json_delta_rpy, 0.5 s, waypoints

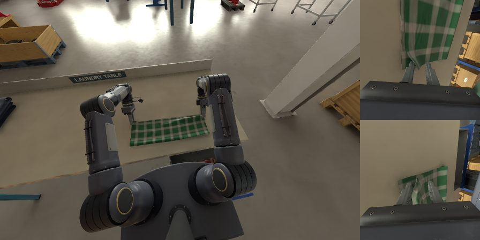R 493 -276 862, -59 4 -81, -80 5 59, 36. L 533 221 860, -58 4 -81, -81 5 59, 24. Base. Head -12 57. Camera 43 -14 1569, 53 -11 -84, -20 -98 0

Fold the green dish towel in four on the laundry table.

{"right": {"position": {"x": 23.9, "y": -4.5, "z": 31.1}, "rotation": {"roll": 0.0, "pitch": -0.1, "yaw": 0.0}}, "left": {"position": {"x": 19.4, "y": 1.8, "z": 30.5}}}
